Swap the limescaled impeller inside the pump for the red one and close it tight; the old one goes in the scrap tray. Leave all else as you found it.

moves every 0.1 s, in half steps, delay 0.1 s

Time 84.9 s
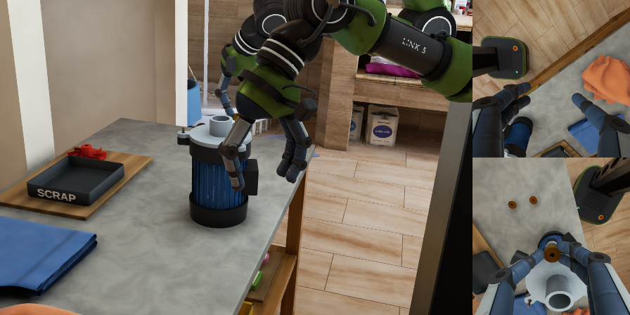C522 R509594536500600500585500447018t500482645i512516647m488517647e608546545 L516578420500600500414500449063t500541645i512460647m488460647e614545442

R503498500500474500500t500513495i500491497m500489496 L496498537500504500500
R503494500500454500500m500488496 L489496577500508500500
R501474501500456500500t500507498i500494498m500491497 L481494618500514500500
R502452510499476501500t500508498 L476492644500516500500
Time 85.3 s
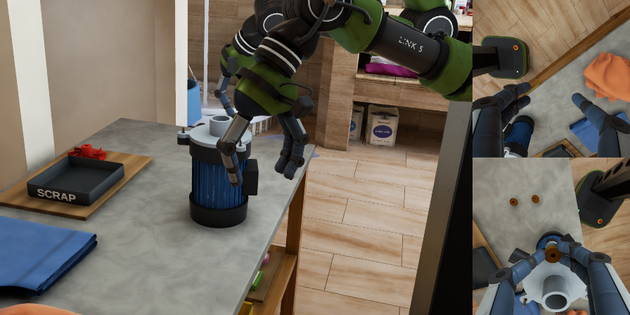C522 R509594536501600500592499461016t500483644i512516646m488517647e610545544 L515578427501600500413501452063t500541645i512460647m488460647e613545444

R502440542499506501500 L474492658500518500500
R499446584500526500500 L473492663500518500500
R497470619500540500500 L473492665501518501500
R496498635500546500500t500509497 L474492664501516501500
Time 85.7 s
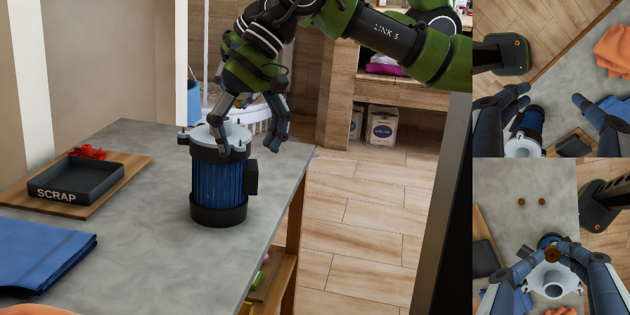C522 R509585544500600500591500459017t500483645i512516646m488517647e609545540 L511577453501600499408500461063t500541645i512460647m488460647e608544451

R498546626500542500500t500510496i500493497m500490496 L474490664501516501500
R500588609501534499500t500512495i500492497m500489496 L474492664501514501500
R502620586503524500500i500491497m500488496 L474496664501514501500
R502636572503520500500 L474502664501512501500
